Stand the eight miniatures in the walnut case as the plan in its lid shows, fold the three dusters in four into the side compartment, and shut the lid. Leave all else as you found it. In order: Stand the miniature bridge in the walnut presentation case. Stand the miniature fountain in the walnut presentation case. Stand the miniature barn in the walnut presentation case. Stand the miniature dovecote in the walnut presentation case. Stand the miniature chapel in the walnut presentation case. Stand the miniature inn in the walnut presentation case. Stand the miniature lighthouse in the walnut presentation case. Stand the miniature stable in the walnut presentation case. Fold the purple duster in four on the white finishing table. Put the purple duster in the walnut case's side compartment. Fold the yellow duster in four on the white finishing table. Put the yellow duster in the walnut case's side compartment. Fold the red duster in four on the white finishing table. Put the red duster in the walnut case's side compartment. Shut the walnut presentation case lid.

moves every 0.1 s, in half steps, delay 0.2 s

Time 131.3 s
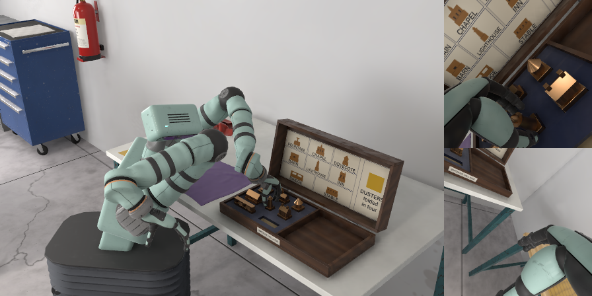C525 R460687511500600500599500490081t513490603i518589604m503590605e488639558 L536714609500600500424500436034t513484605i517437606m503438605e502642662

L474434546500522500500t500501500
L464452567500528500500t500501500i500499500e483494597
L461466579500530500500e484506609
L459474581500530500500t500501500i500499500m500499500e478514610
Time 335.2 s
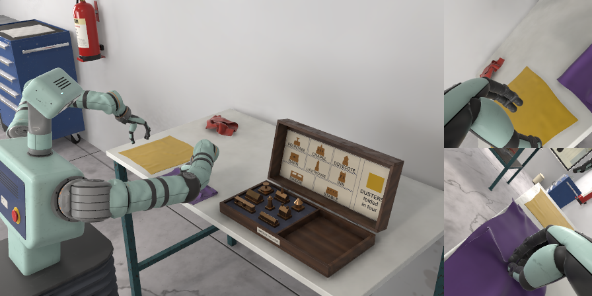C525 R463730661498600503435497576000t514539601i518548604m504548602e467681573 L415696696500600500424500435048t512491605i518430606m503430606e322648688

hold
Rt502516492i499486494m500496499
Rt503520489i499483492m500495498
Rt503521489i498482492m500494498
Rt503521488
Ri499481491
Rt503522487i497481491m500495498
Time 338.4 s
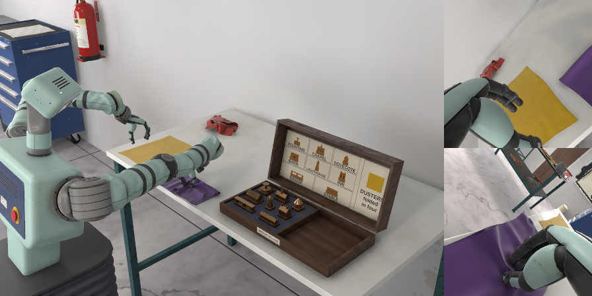C525 R462730662497600502413496549012t513527605i518551605m503552606e450674590 L415696696500600500424500435048t512491605i518430606m503430606e323648688

R499502490500524500500t500490500i500504500m500504500e563528443
R499502490498530500500t500492500m500503500e546520452
R499502492498530500500t501489500i500505500m500505500
R499502494500528500500t501492500m500503500
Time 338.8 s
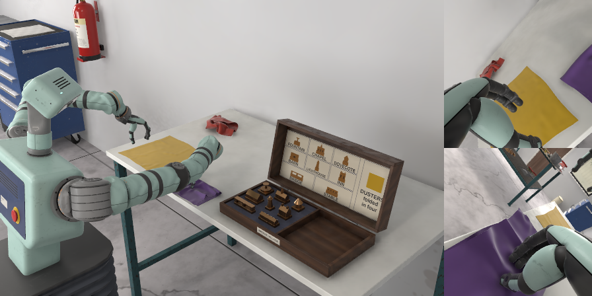C525 R463730661499600502421498561021t512521605i518555605m503555605e463679579 L415696696500600500424500435048t512491605i518430606m503430606e323648688

R499502494500522502500t501491500i500506500m500506500
R501500494500516502500i500506500m500506500
hold
Rt501496500i500504500m500504500
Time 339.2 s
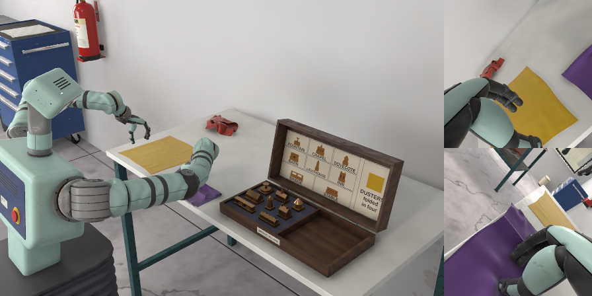C525 R462730661499600501433499574031t512515604i518559605m503559605e467680573 L415696696501600500424500435048t512491605i518430606m503430606e323648688

Rt501506500i500497500m500498500
Rt501517497i500489498m500494499
Rt502521496i500487497m500492498
Rt501512498i500494499m500497499
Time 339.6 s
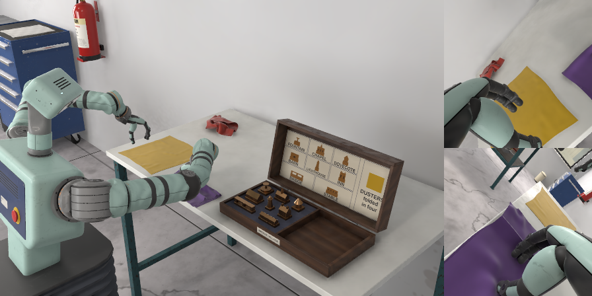C525 R463730661499600501435499576034t513515604i518561605m503561605e468680573 L415696696500600500424500435048t512491605i518430606m503430606e323648688

R498500498t500495501i500506501m500504501
Rt499485503i500512502m500508502
Rt499484503i500512502m500508502
R500500496t499486502i500510501m500506501
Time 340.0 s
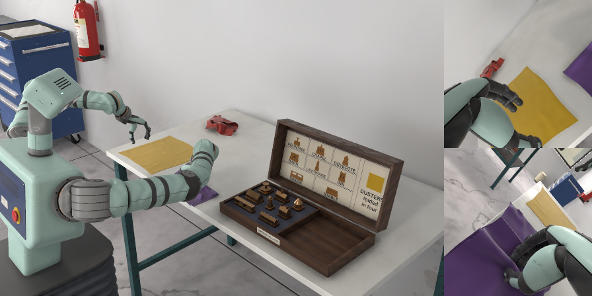C525 R463730661499600501435499576016t514527602i518554604m503558604e468680573 L415696696500600500424500435048t512491605i518430606m503430606e323648688

Rt499489501i500507501m500504501
Rt499491500
Rt500490500i500501500m500504500
Rt500489500i500501500m500506500
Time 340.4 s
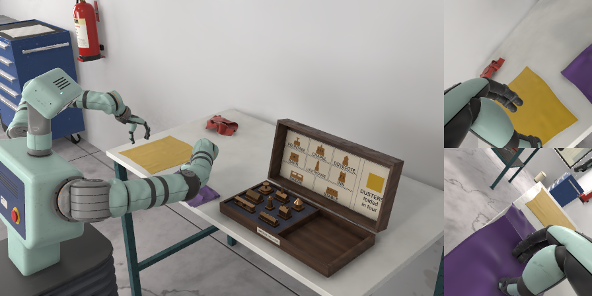C525 R463730661499600501435499576037t513516604i518566606m503564605e467680573 L415696696500600500424500435048t512491605i518430606m503430606e323648688

Rt500490500
Rt500491500i500502500
Rt500489499i500505499m500506500
Ri500506499
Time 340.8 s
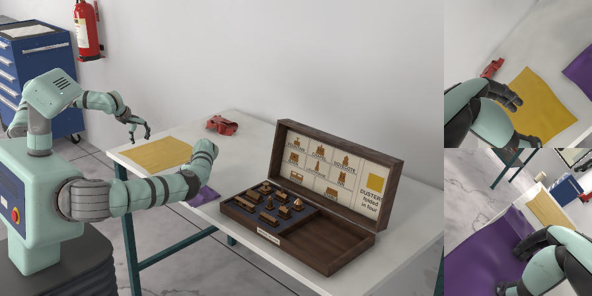C525 R463730661499600501435499576044t512511604i518566606m503568605e468680573 L415696696500600500424500435048t512491605i518430606m503430606e323648688

Rt500490499i500507499m500506500
Rt500490500i500505500m500507500
Rt500489500i500504501m500509500
Rt501490500m500509500
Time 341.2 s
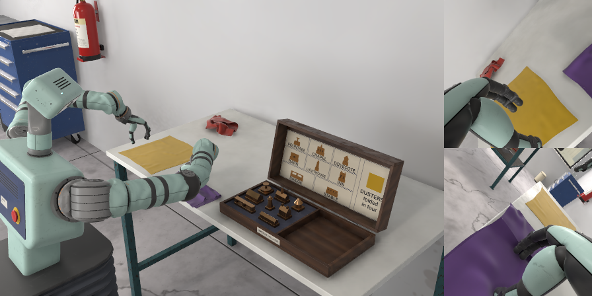C525 R463730661499600501435499576055t512505604i518572605m503572605e468680573 L415696696500600500424500435048t512491605i518430606m503430606e323648688

Rt501490499i500504500m500509500
Rt501491499i500506500m500509500
Rt501491498i500509499m500510499
Ri500508499m500510499
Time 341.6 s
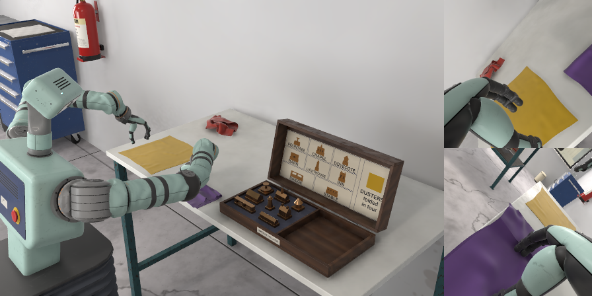C525 R463730661499600501435499576070t513495604i518576605m504579605e468680573 L415696696500600500424500435048t512491605i518430606m503430606e323648688

Rt500493498i500509499m500511499
Rm500509500
R498500496i500505499m500507500
Rt500498499i500504499m500505500
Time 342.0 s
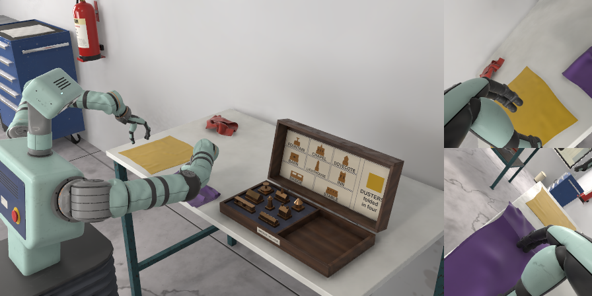C525 R463730661499600501435499576081t513488602i518587605m504589604e468680573 L415696696500600500424500435048t512491605i518430606m503430606e323648688

Rt500500499i500500501
R500500498t500501500i500498501m500500501
Rt500501500i500498501m500500501
Rt502501501m499499501
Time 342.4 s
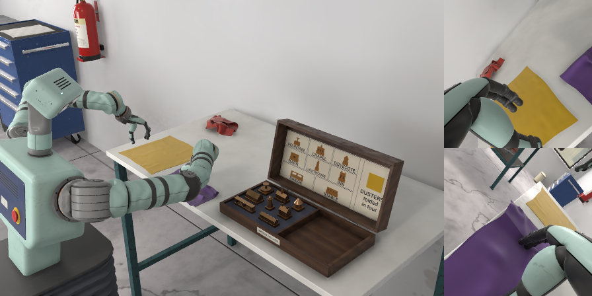C525 R463731661499600501435498576081t513486601i518590604m504595604e468680573 L415696696500600500424500435048t512491605i518430606m503430606e323648688

Rt502502501m499498501
Rt500504501m499497501
Rt500505501
Rt499505501m499496501
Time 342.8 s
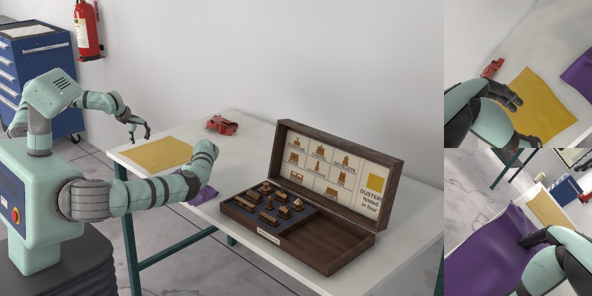C525 R463730661498600501435498576081t514487602i518589604m504594605e467680573 L415696696500600500424500435048t512491605i518430606m503430606e323648688

Rt499505501m499495501
Rt500505501m500494501
Rt500505501
Rm500494501
R498502496t500504501
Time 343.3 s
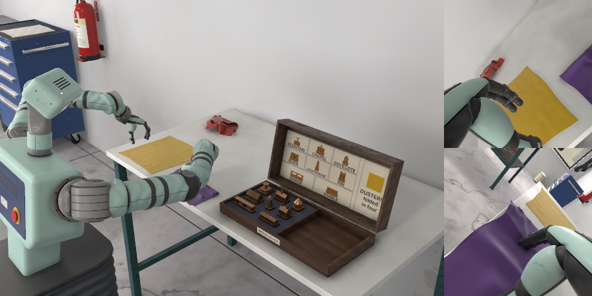C525 R463730661499600501435498576081t513493603i518589604m503592605e467680573 L415696696500600500424500435048t512491605i518430606m503430606e323648688

Rm500495501
Rt500502500m500495501
Rt500501500
hold
Rt501500500
Rm501495501
hold
hold
Rt501501500
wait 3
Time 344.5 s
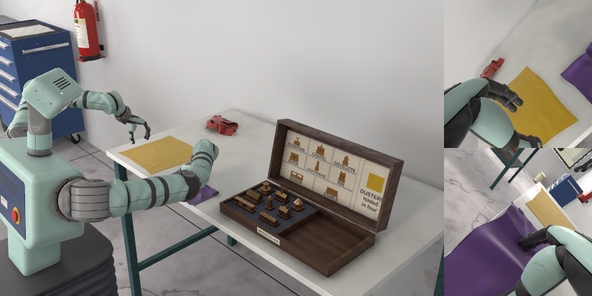C525 R463730661498600501435498576081t513494603i518589604m504589605e468680573 L415696696500600500424500435048t512491605i518430606m503430606e323648688

Rm500496501
hold
hold
hold
Rm500497501
hold
hold
hold
hold
hold
hold
hold
hold
hold
Rm501497501
hold
hold
hold
Rm500497501
hold
hold
hold
hold
hold
hold
hold
hold
hold
hold
hold
hold
hold
hold
Rm500498501
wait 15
Rm500498500
hold
hold
hold
hold
hold
hold
hold
hold
hold
Rt500500499
Rm500498501
hold
hold
hold
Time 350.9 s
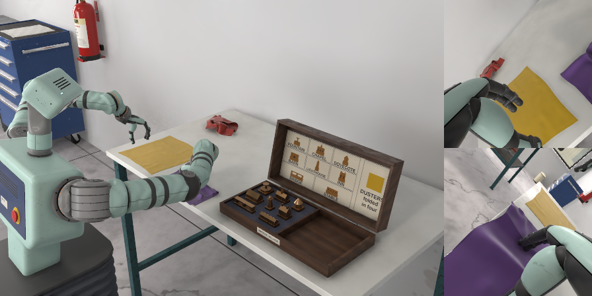C525 R463730661498600501435498576081t513493602i518589604m503590605e468680573 L415696696500600500424500435048t512491605i518430606m503430606e323648688

Rt500498502
Rt500498501
Rt500500501
Rt500502500
hold
Rt500503501
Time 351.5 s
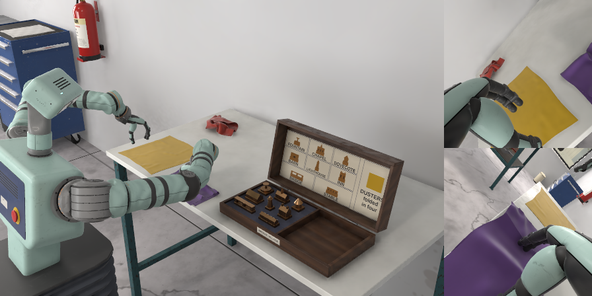C525 R463730661498600501435498576081t513492603i518589604m503590605e468680573 L415696696500600500424500435048t512491605i518430606m503430606e323648688

Rm501498501
Rt501504501
hold
hold
Rt500501500
Rt500500499m500497501
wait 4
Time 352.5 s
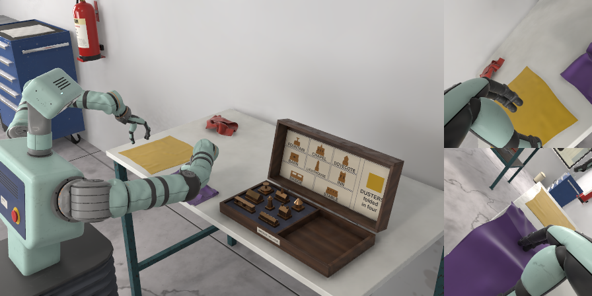C525 R463730661498600501435498576081t513494603i518589604m504590605e468680573 L415696696500600500424500435048t512491605i518430606m503430606e323648688

hold
hold
hold
hold
hold
hold
hold
Rm500498500
hold
hold
hold
hold
hold
Rt501501500
hold
Rm500498501
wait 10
Rm500497502
hold
Rt500500501
Rt499499501
Rt499497501
Rt499496500m501498500
hold
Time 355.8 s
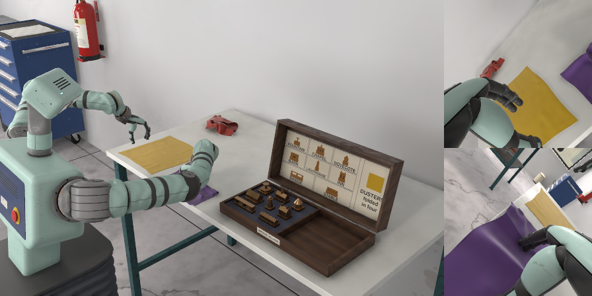C525 R463730661498600502435498576081t513493603i518589604m503589606e468680573 L415696696500600500424500435048t512491605i518430606m503430606e323648688

hold
Rt500500499
R500502496t500502500i500499500m500496500
R500496496
